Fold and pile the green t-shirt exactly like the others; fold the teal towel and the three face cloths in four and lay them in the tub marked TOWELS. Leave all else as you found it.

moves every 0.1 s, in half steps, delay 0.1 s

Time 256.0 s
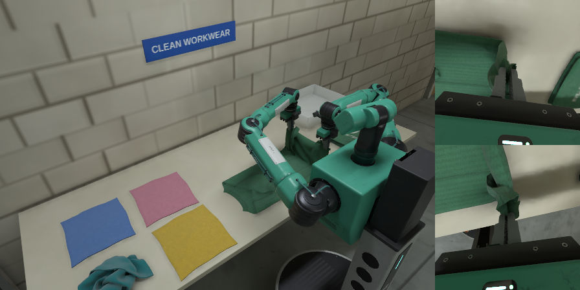C535 R623715538512599508582485555003e692669584 L589714586513599508582485555008e523665508

R516498511 L516496511 B499511500
R516500511 L517498509 B499511500
R515498509 L515498509 B500510500
R515498509 L515496509 B500509500
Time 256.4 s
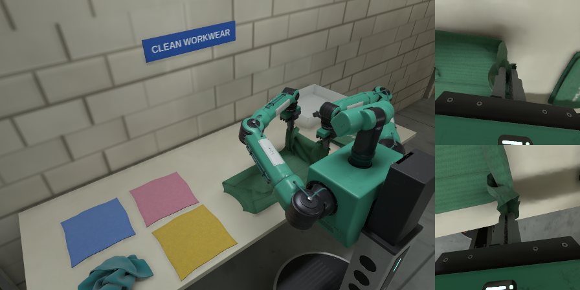C535 R623715538513599508582485555003e695671580 L588714585513599508582485555008e524666507

R514498512 L515498509 B499509500
R515498509e525502490 L513498507 B499509500
R512496506 L512496506 B499508500
R511498507 L511496507 B499508500
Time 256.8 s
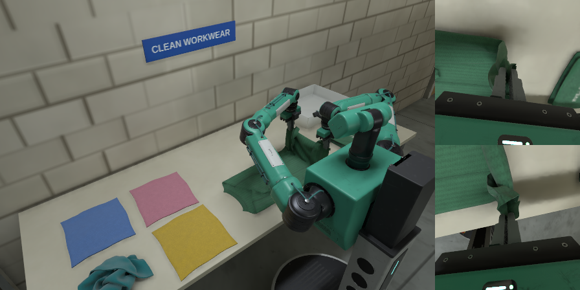C535 R623715538512599508582485555003e697672576 L589714586513599508582485555008e525666507

R511500507 L511500507 B499507500
R509498505 L509498505 B500507500
R509498505 L509498505e518496504 B500506500
R508498504 L508498504 B500506500
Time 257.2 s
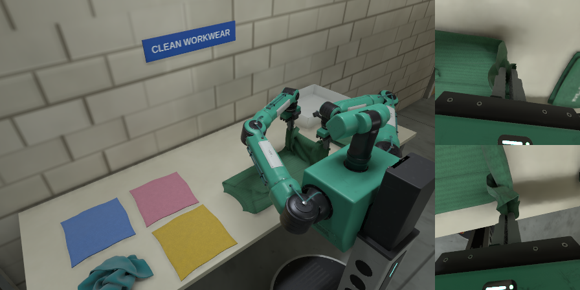C535 R623715538512599508582485555003e699673572 L589714586513599508582485555008e526667506

R508498504 L508496504 B499505500
R507498502 L507498502 B499505500
R507498502 L504498502 B500504500
R504498502 L504498502 B500503500
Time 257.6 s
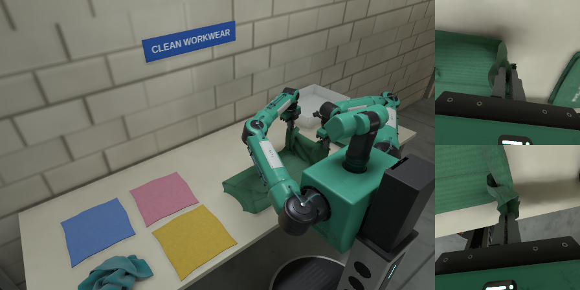C535 R623715538512599508582485555003e700674569 L589714585513599508582485555008e527666505

R504498502 L504498502 B500503500
R506498501 L504498499
L503496498 B500502500
hold
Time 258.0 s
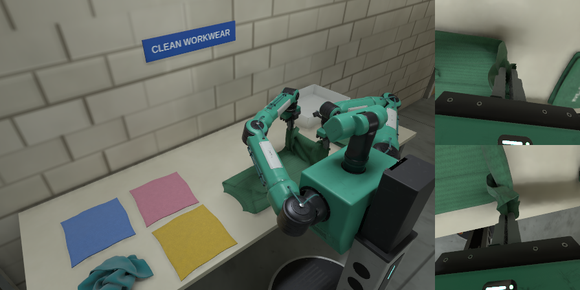C535 R623715538513599508582485555003e700675568 L588714586513599508582485555008e528666505

R499498498
L499498498
R502498499
hold
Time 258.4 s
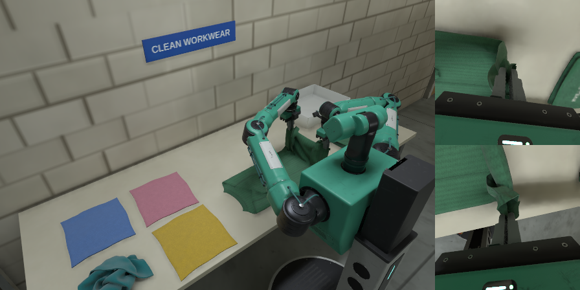C535 R623715538513599508582485555003e700675568 L589714586513599508582485555008e528666505

hold
hold
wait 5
R486482478502500499500 L481482482503500498500
R469466460504500495500 L461466469505498496500
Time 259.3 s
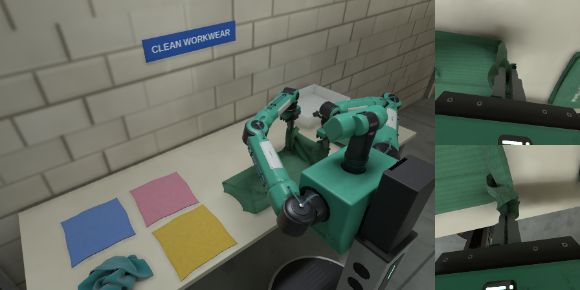C535 R623715538513599508582485555003e700675568 L588714586513599508582485555008e528666505

R453460456505500494500e417446524 L448462462504498495500
R448466459504500495500e421436513 L448468462504500495500
R451472462502500496500e424440506 L452472464504500495500
R452476464502500496500e419456507 L453476463504500495500
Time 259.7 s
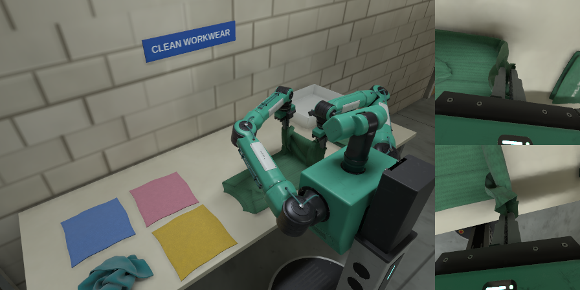C535 R615708531516598511581480555003e684664572 L579708579516598511581481555008e514663499

R451480462502500496500e415462505 L451480462504500495500
R448484462502498496500e419452494 L449482464502500496500
R448488459504498495500e425440485 L451486462501500494500
R449492461504500495500e422452484 L452490461504502495500
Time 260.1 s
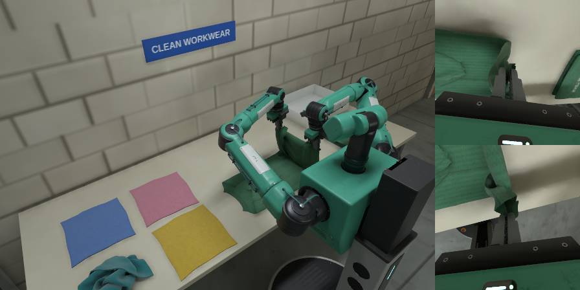C535 R604704524520597513580477555003e666653572 L568704572519597514580477555008e500661492

R449496461502500496500e420470488 L451496462504502495500
R449500464502500496500 L449500464504500495500
R449502464504500495500 L451504462502500496500
R449506464504500495500 L451506462502500496500
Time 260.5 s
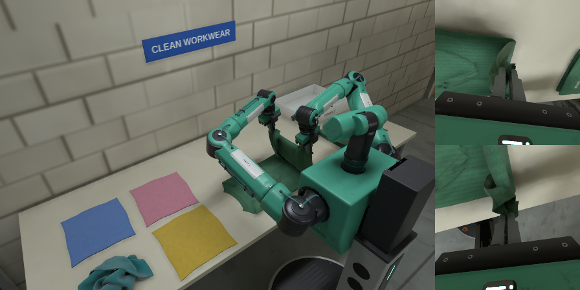C535 R593703516523596515579472554003e649644569 L558703564523596516580472553008e488663483

R451510462 L451510462504500495500e453514456
R451514462503500498500e426494476 L452514464504500495500
R451518462504500495500e422494474 L452516464504500495500
R452522464504500495500 L452520464504500495500
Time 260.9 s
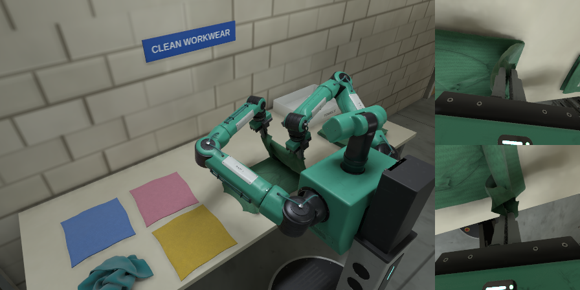C535 R582705509527595517579468553003e631642564 L547705557526595518579468553008e477666473

R452526464502500496500 L452524464502500496500
R453528466502500496500 L456528466502500496500
R456530466502500496500 L456530466504500495500
R456534466505500496500 L456534466504500495500
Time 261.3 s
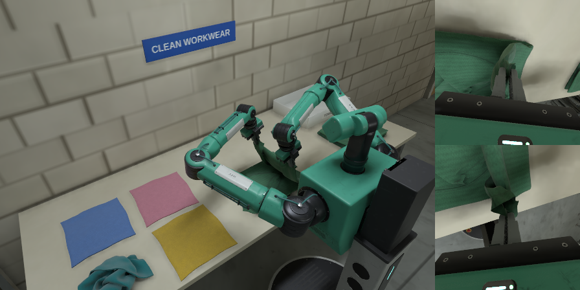C535 R571711502531593519577464552003e615643559 L536711550529593521577464552008e468672462

R455538464505500496500e433516466 L456538466502500496500
R456540466502500496500e437518465 L457540467502500496500
R457542467502500496500 L458542469504500495500
R458544469502498496500 L458544469504500495500
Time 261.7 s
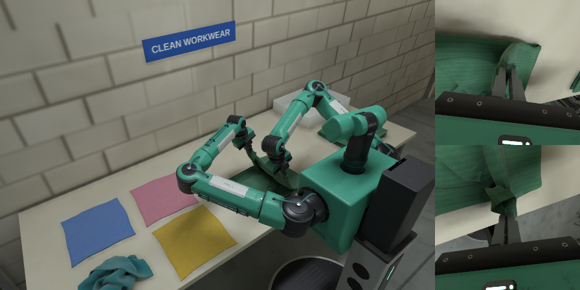C535 R561719495534591522576460551003e600646551 L526719543533592523576460551008e461679451

R458548469503498498500 L458546469502500496500e479528450
R461548469503500498500 L461548469502500496500
R462550471504500495500 L464550470504500495500
R462552471504500495500 L462552471504500495500
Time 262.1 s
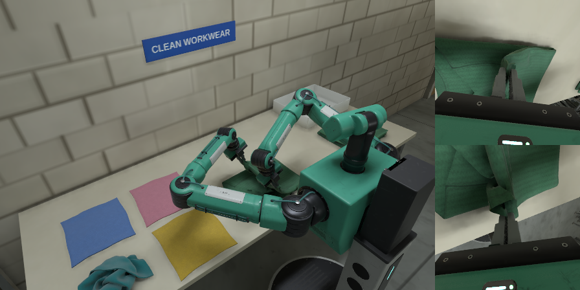C535 R551729489537590524574456551003e587652543 L517729536536590525574456550008e456685440

R462552471503500498500 L462550474505500496500
R464552473503500498500e457552465 L465552474505500496500
R465552474502500496500e460558465 L466554473502500496500e496528455
R468552475502500496500e462550464 L468550475502500496500e492522461
